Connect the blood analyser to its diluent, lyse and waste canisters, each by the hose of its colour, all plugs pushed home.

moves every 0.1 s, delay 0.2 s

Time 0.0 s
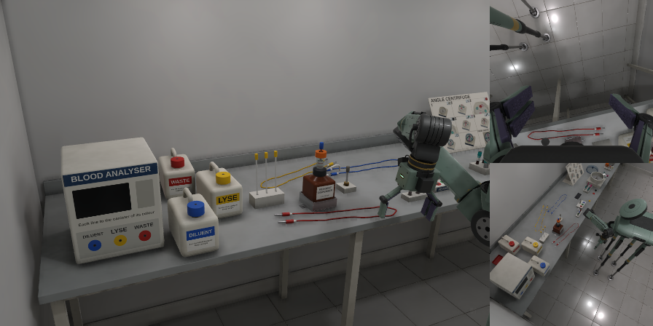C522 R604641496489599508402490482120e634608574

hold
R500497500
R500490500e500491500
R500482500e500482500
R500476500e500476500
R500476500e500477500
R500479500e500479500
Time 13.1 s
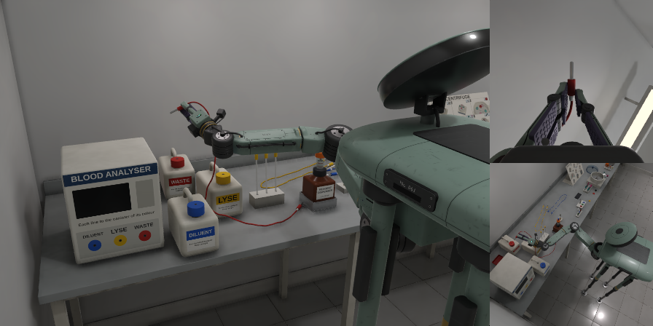C522 R445594613444471578471419449012e567615564

R469493535509503490500
R472501533506504487500
R475508533503504484500
R480516529499504480500
R486521525494503477500
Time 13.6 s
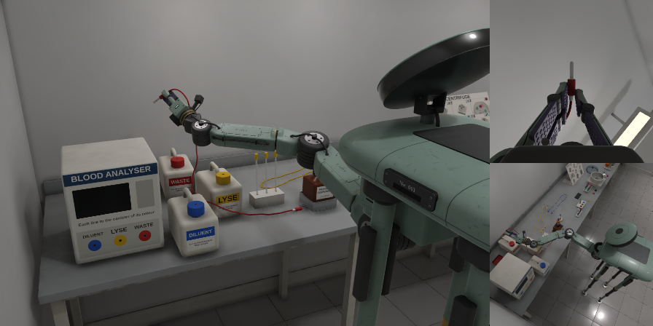C522 R428590631443469576454436439012e547618557

R492522518491502478500
R496523513491502479500
R500532511494504478500
R503541511499507475500
R508550509504508473500
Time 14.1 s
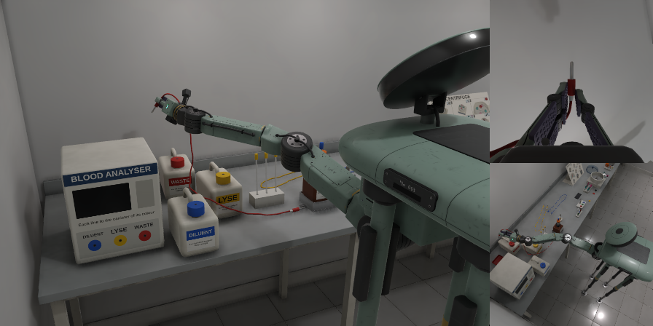C522 R422600640441497580430452447012e537616549

R514550504507507474500e505502505
R521546499507504477500e521493513
R524541495505501481500e529489515
R524538493501499486500e530493517
R519534493499499492500e526503516
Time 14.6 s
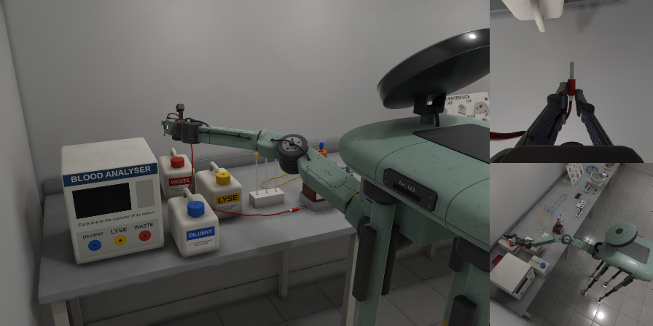C522 R428624643452513587412491453012e541615553

R511527495e516508512
R504521498
R500512500
hold
hold
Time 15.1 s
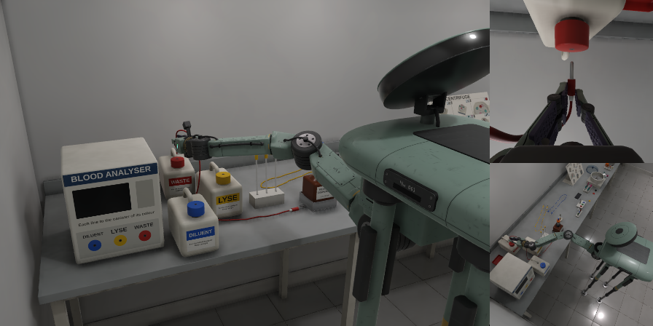C522 R435638640453518586412500452012e549618558

hold
hold
R500502499500500499500
R500505499499499499500
R500506499
R500505500
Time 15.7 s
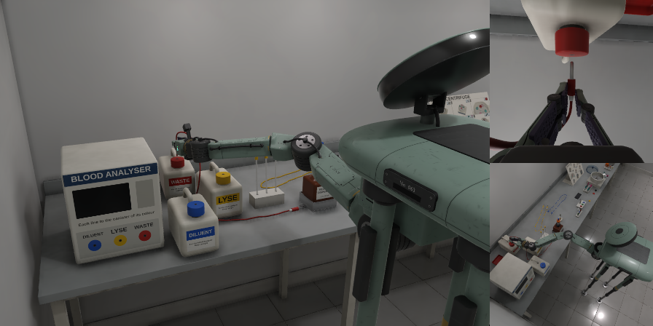C522 R435639640453518586412501452012e549618558

R500505500
R500505500
R500506500
R500506500
hold
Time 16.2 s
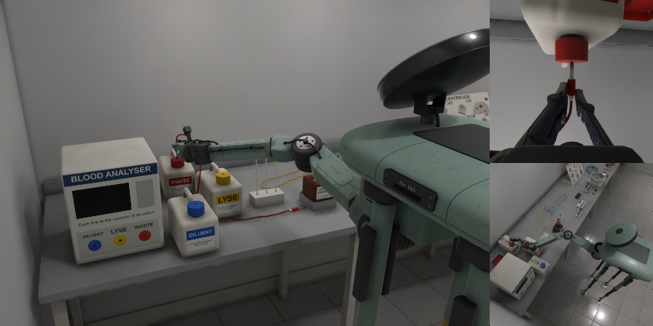C522 R435642640452519586413501451012e549619558

hold
hold
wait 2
R500505500
R500510500
R499513500
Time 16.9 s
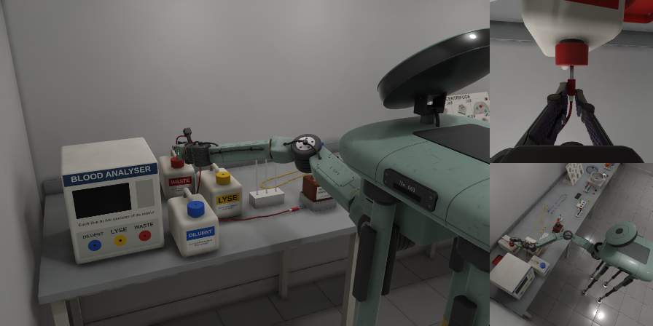C522 R435643640452519586413501451012e549620559

R499515500499500499500
R499518500
R499518500498500499500
R499522500497500499500
R499525499496500498500
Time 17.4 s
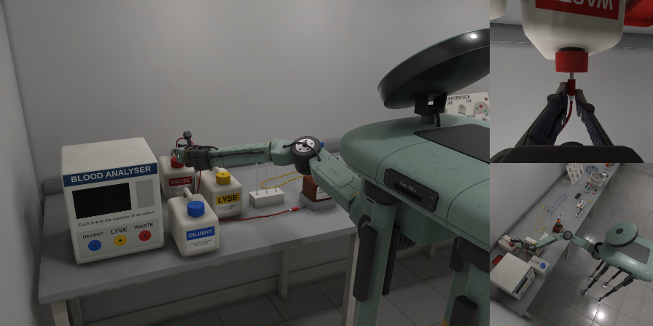C522 R435646640452517586413501452012e548622559

R499528499495500497500
R499529499
R499528499495499498500
R499529499
hold
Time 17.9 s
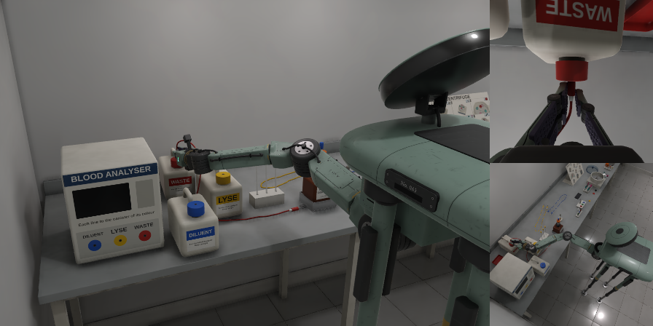C522 R435649640453517586412501452012e548624559

hold
hold
R499520500496500498500
R499513500498500499500
R499505500499500500500
R499499500e500495499
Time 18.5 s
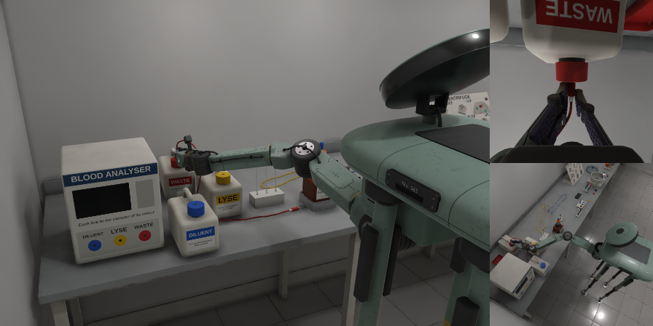C522 R435649640452516586413501451012e549625560

R500498501499500500500e499493498
Re499496499
R500498500
hold
R500498500500500501515
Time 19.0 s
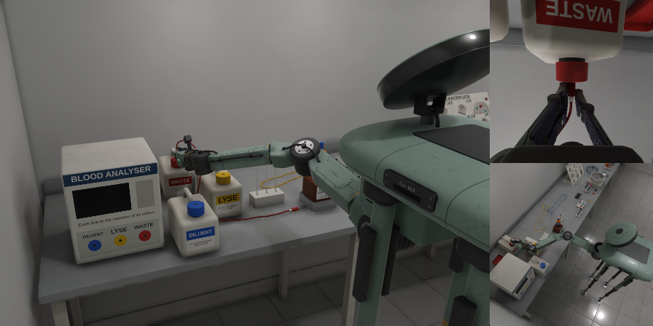C522 R435649640452517586413501451012e549623559

hold
hold
hold
hold
hold
